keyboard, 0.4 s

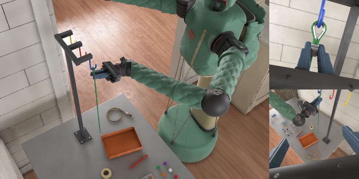R -44 875 1401, -15 50 -85, -98 -18 7, 110. L -158 1069 986, -79 -29 -54, -56 -1 83, 14. Camera 1672, 2 76 65, 100 -3 0

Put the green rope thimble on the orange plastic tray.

L> x14
